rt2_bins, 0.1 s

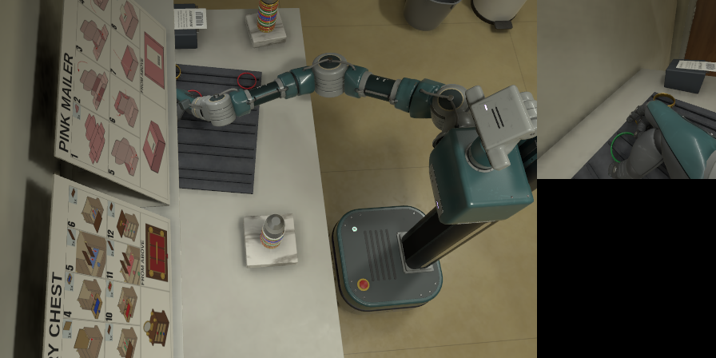R 810 -329 46, 67 17 -73, 26 -97 1, 51, tips 15 2 124, 15 92 126, 6 44 74, -10 40 66, -21 39 59. Base. Camera 687 458 1514, -11 -36 -93, -99 10 8

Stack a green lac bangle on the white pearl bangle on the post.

0 128 128 128 128 128 128 119 128 128 128 128 128 128 128 128 128 128 128 128 128 128 128 128 128 128
